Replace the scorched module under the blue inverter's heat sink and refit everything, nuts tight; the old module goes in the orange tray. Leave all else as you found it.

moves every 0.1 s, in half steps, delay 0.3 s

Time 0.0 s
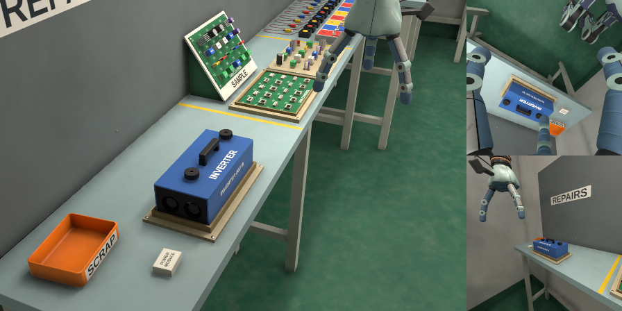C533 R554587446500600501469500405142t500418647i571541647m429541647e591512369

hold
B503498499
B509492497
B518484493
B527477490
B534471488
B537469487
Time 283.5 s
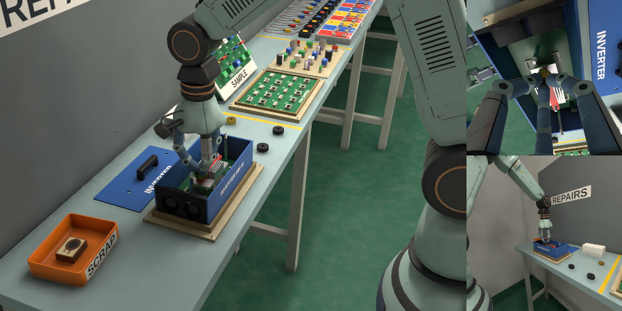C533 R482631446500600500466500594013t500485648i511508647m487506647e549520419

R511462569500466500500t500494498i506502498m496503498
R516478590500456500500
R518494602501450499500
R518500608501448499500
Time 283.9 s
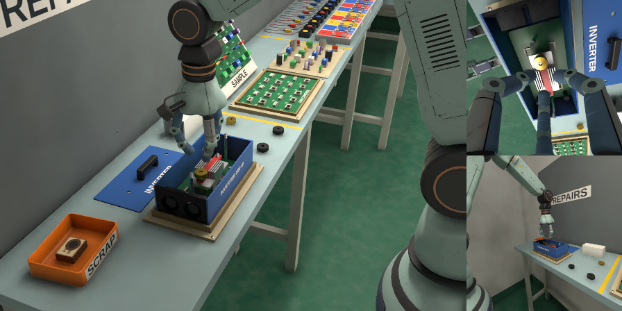C533 R483623452499600500457500590031t500476647i520512648m479512648e552518419

R518500608500448500500
R518502605500448500500
R518502605500446500500
R520502607503446500500
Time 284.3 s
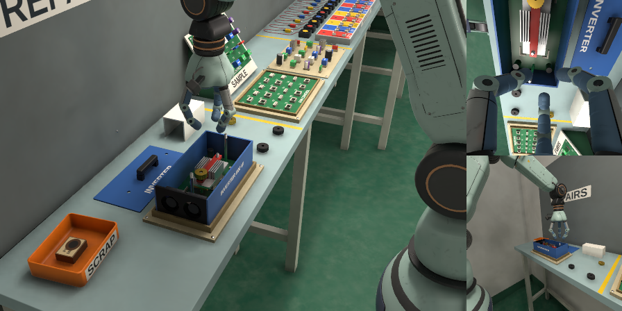C533 R487621474500600500427500569038t500473647i524514647m477513647e549521425

R518502605503448500500
R518500608500446500500
R518504605500446500500
R518524600501450501500
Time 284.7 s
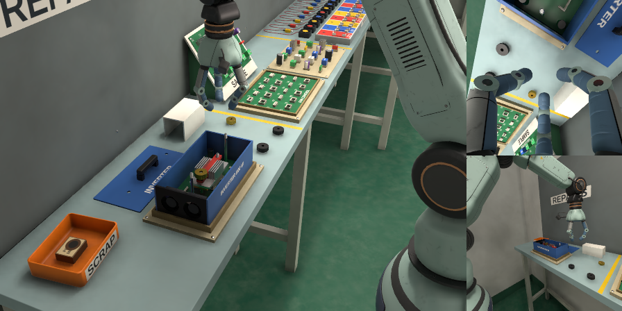C533 R491621497500600500406500535038t500473647i524514647m477513647e545526436

R516544587503458500500
R510568555503472500500
R504582525501486501500
R500570506
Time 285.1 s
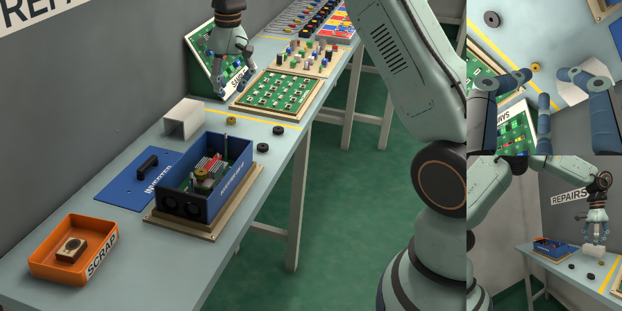C533 R495624519500600499400500497039t500473647i524514647m477513647e542535450

R500546500
R499522499
R499508499501500499500
hold
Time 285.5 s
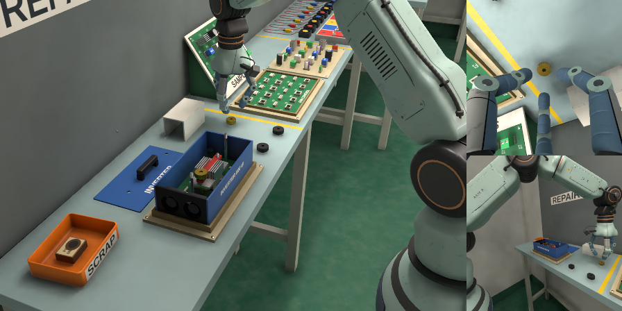C533 R496639525500600499401500488039t500473647i524514647m477513647e539543458

R500498500500500500500
R503502500
R503516500
R501530501
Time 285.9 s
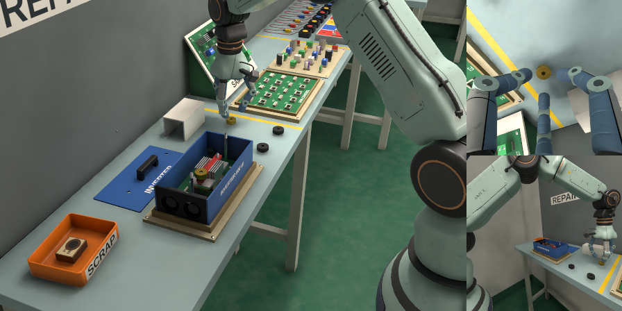C533 R496641525500600500401500488039t500473647i524514647m477513647e539544458

R500534500
R500528500
R501518499
hold
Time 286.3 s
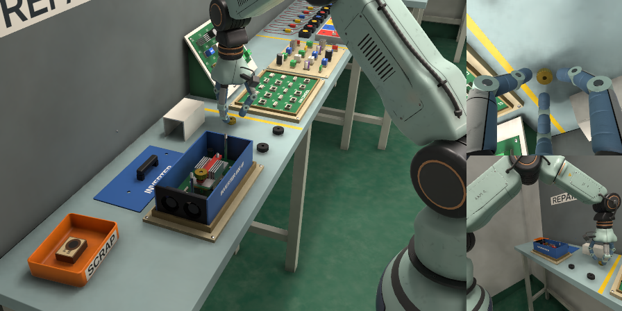C533 R496645525500600500401500488039t500473647i524514647m477513647e538545459

R500500500
Rt500506500i494496500m506497500
Rt500503500i497498499m503499499
Rt500505498i493496497m508496497
Rt500505500i495497500m505497500
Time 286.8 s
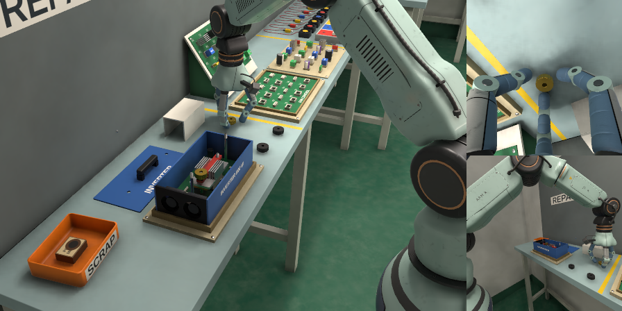C533 R497648525500600500401500488038t500473647i524514647m477513647e538546460

hold
Ri498499501
Rt500502500m503498500
Rt500504498i494497497m506497497
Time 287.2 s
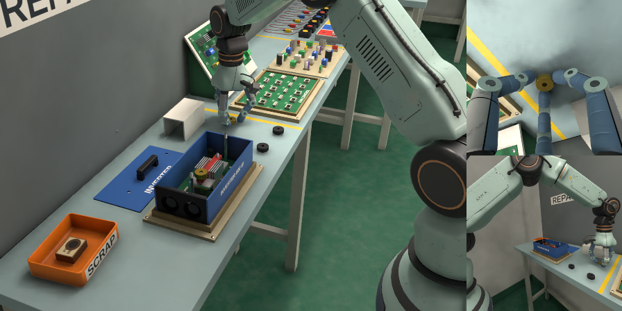C533 R497648525500600500401500488025t500479646i518510645m483510645e538546460

Rt500508496i489494494m510494494
Rt500511495i486492492m514492492
hold
R500494500m512493493
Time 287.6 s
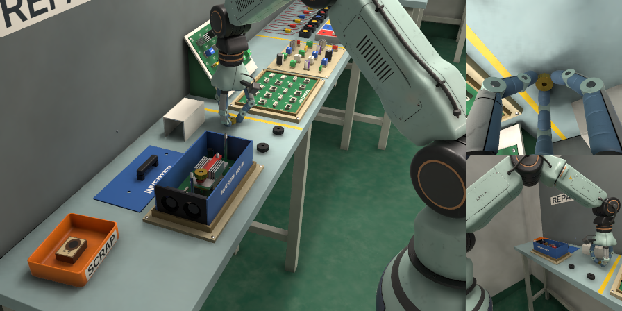C533 R497648525500600500401500488021t500481646i516509647m485509647e538546460

R500488500t500509496
Ri487493494
hold
hold
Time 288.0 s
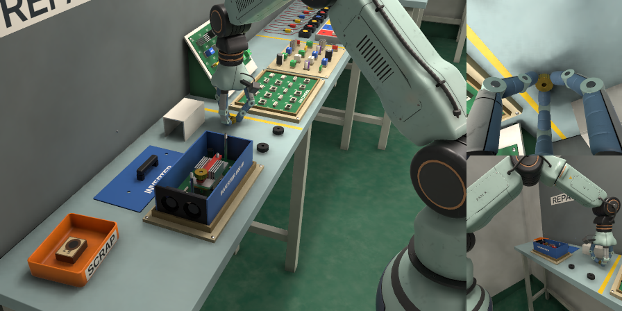C533 R497648525500600500401500488019t500482646i515509646m485509646e538546460

R500480500
R500456500
R500430500
R498412496500496500500
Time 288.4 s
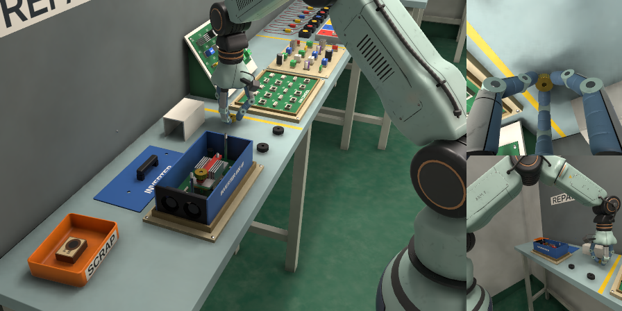C533 R497647525500600500401500488019t500482646i516509646m486509646e538546460

R496408478500476500500
R495416452500452500500
R492448423499426499500
R489480401499404499500
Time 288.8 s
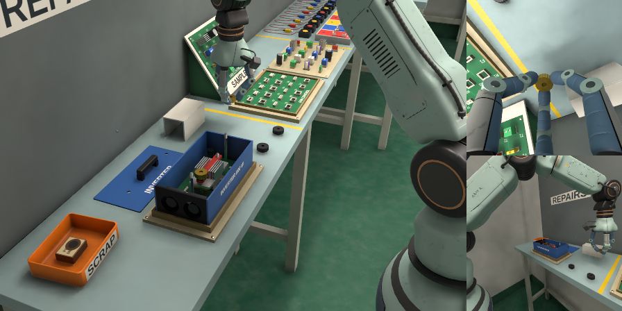C533 R496630524500600500401500484019t500482646i516509646m486509646e540541456

R486498393499396499500
R487498392499394501500
R487498392499394501500
R489500393499394499500
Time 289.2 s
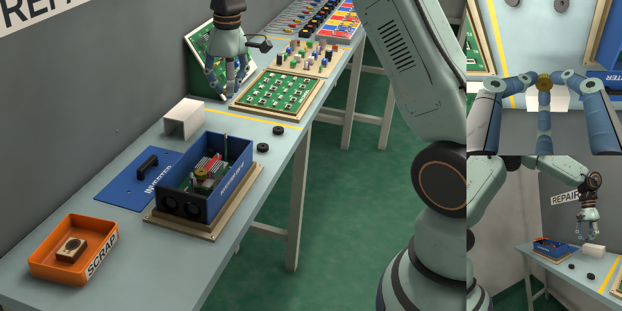C533 R494621506500600501428501431019t500482646i516509646m486509646e544530444

R487500392499394499500
R489502393497396500500
R490516407497408500500
R492534425497426500500
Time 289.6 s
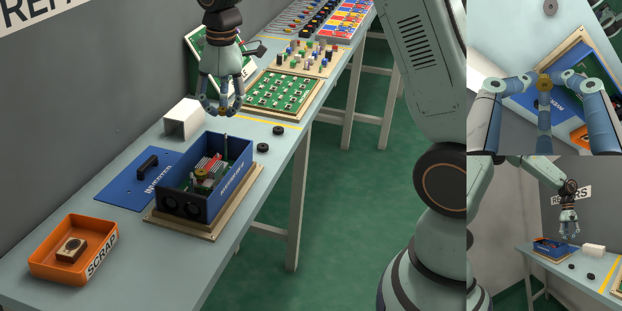C533 R492621482500600501500501400019t500482646i516509646m486509646e548523430

R495540458497458500500
R499534486499486501500
R500520500
R500508500500500500500
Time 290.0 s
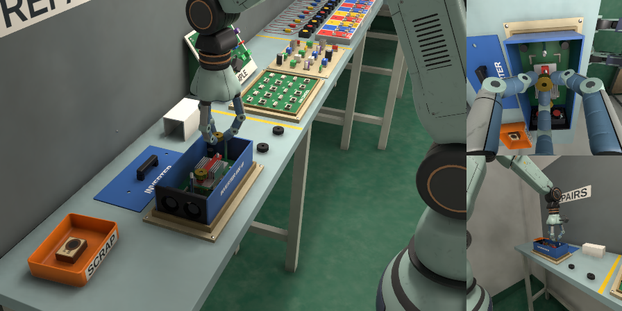C533 R489626464500600500558500419019t500482646i516509646m486509646e551519423

R500500500
hold
hold
hold
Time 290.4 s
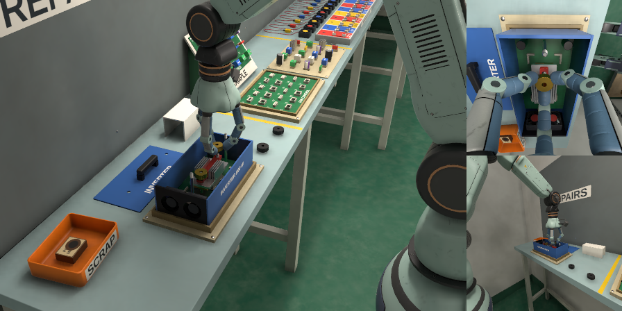C533 R489630463500600500561500421019t500482646i516509646m486509646e550520423

R500502500
R500504500
R501506501
R501506501
R501506501
R499508501
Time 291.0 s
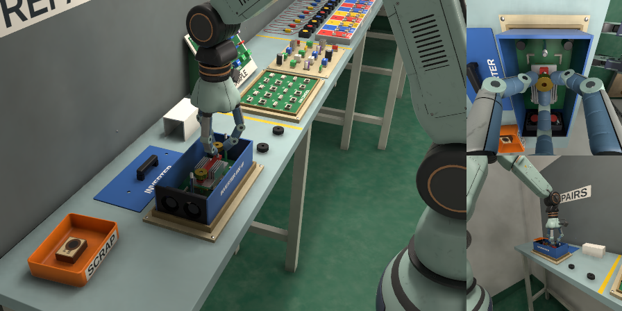C533 R489630463500600500561500420019t500482646i516509646m486509646e550520423

R499508501
R500508500
R500508500t500510495i487492493m511493494
R500508500
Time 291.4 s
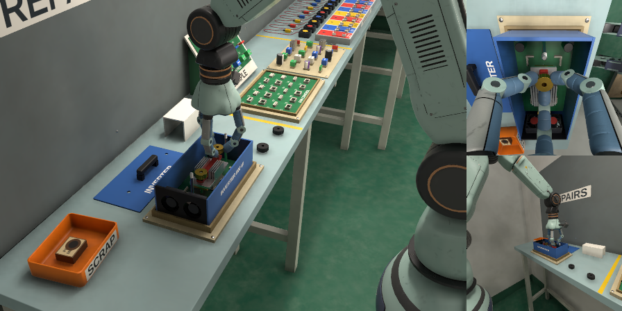C533 R490632463500600500561500420019t500482646i516509646m486509646e549520424

R500506500
hold
hold
Rt500505498i493496497m506496497
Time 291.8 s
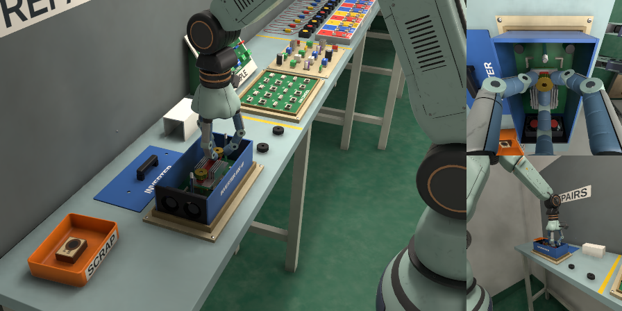C533 R490634463500600500561500420019t500483646i516509646m485509646e548521424

Rt500501500i499500500m501500500
Rt500498500i502501500m498501500
Rt500497500i503501500m497501500
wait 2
R500490500i501501500m499501500
R500472500t500499500i501501500m498501500
R500468500t500503501i496498501m503498501
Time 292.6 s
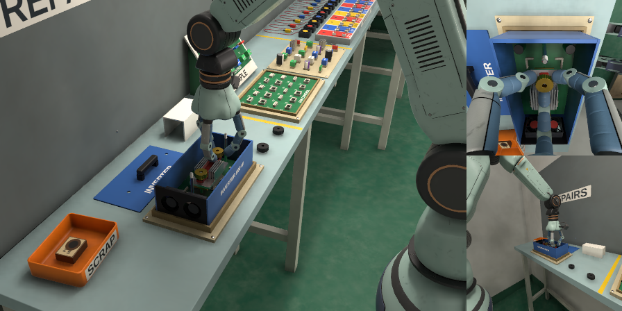C533 R490634464500600500561500420025t500479646i518510646m482510646e548521424

R500484500500498500500
R500498500500496500500i496498500m504498500
R500500500500494500500t500505500i494497500m505497500
Rt500505500i494497500m505497500
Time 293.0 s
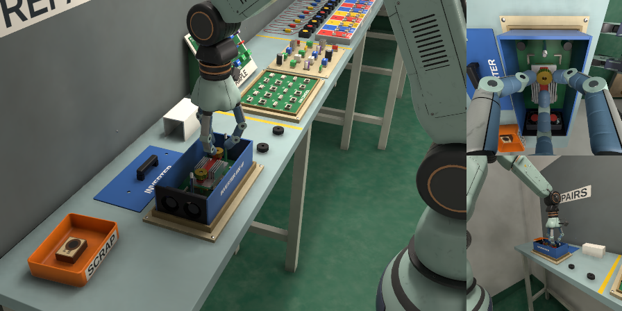C533 R490629463500600500561500421025t500480646i518510647m482510647e550520423

R500500500500496500500t500505500i495497500m505497500
R500502500500496500500t500505500i496498500m505498500
R500500500500496500500t500504498i495497497m505497497
R500500500500496500500t500503500i499499500m502499500
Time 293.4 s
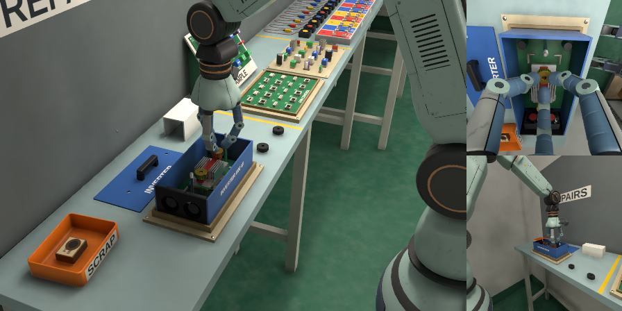C533 R490629463500600500563500423012t500486647i512507647m487507647e550520423

R500500500500494500500t500501500
Ri501500501
R500500500500496500500
R500504500500496500500
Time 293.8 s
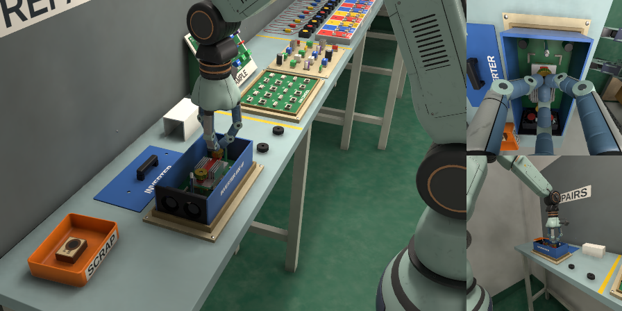C533 R490629463500600500566500425003t500490646i508505646m492505646e550520423

R500512500500496500500
R500516500500512500500
R500518500500542500500
R501520501500574500500i500501500
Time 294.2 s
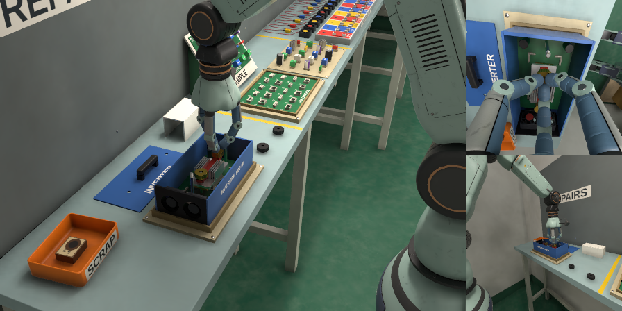C533 R490630463500600500568500427004t500490646i509505647m491505647e550520423

R501520501499600499500
R501520499499614499500t500499501i501501501m498501501
R501520499500618497500m497501501
R501520499500618497500i501502501
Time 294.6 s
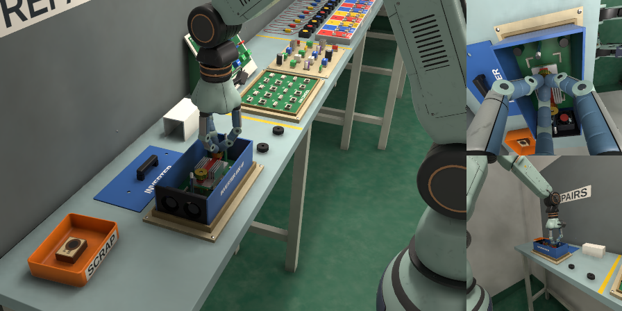C533 R489631464499600500535501406002t500491646i508504646m493505646e550520423

R501520499499620499500t500498502i501502502
R501518499499620499500i502502502m496501502
R500518497499620499500t500498501i501501501m498500501
R500520497499620499500t500502499i496497498m504497498
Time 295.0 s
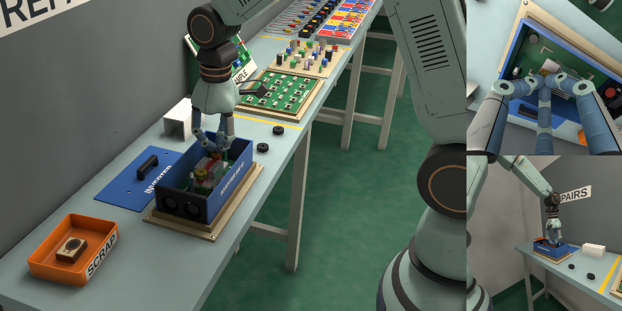C533 R490631464500600501451501413002t500491646i508505646m493505645e550520423

R499520499500620500500t500506497i492495495m508495495
R499518499500620500500t500507496i490495494m510494494
R497518497499618501500t500508496i490494494m510494494
R496516499499620501500m510494494
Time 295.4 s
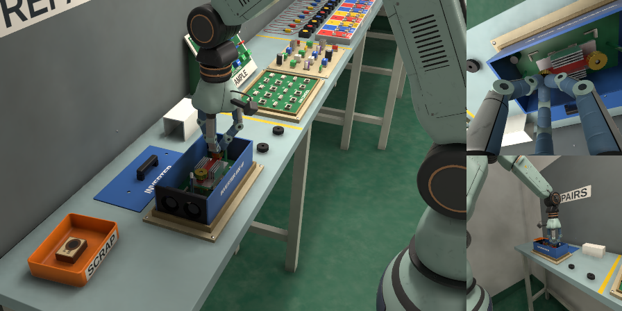C533 R490631464500600501401500484000t500491645i507504645m493504645e549520424

R496516499500620500500i490495494
R497516500500620500500
R496516502500620500500
R496516502500620500500
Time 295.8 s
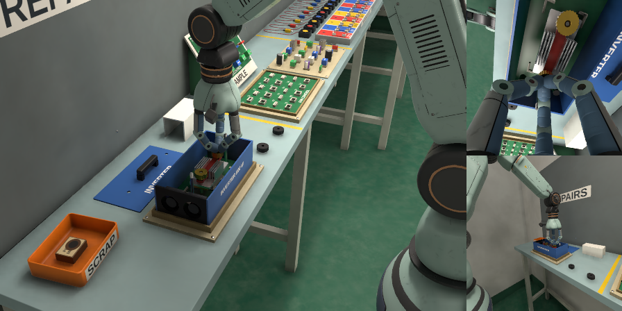C533 R490631463500600500425500566000t500492644i506503644m494503644e549520424

R497516503503620500500
R497516503503620500500
R499516504501620499500
R499516504501620499500
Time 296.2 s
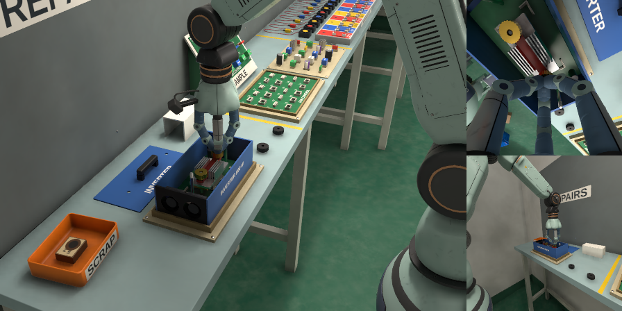C533 R490631463500600499504501600000t500492644i506503644m494503644e549520424

R500516503501620499500
R502516504501620499500
R503516503501620499500
R503516503501610499500
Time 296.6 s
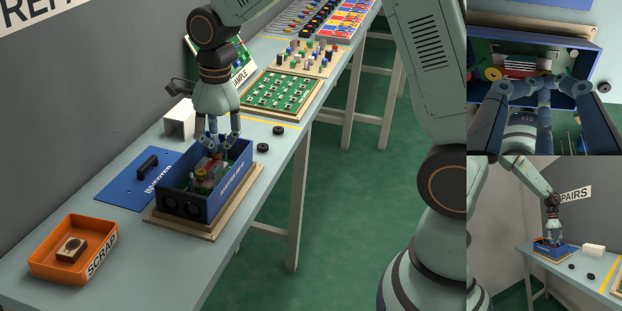C533 R489631463500600500580500560000t500493644i506503644m494503644e549520424

R503516503500590497500
R504516501500560497500
R504516501500530497500
hold
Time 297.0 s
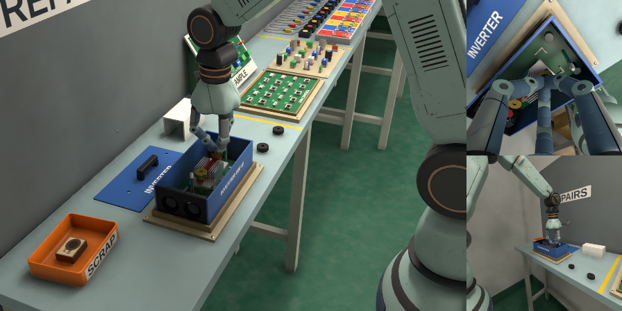C533 R489631463499600500598501481000t500493644i506503644m494503644e549520424

hold
R504502501
R504490501500494497500t500504499i494497497m506497497
R503488500500470500500t500498501i501501500m499501500
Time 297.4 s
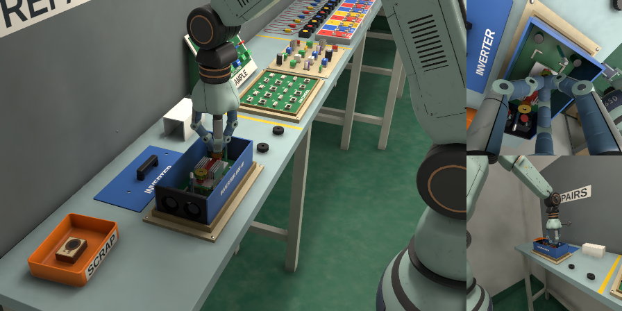C533 R489631464499600500593501462000t500493644i506503644m494503644e549520424

R501492499500442500500t500497502i503502502m498502502
R500498500500412500500m498501502
R497500500500392500500t500499501
R500500500500386500500
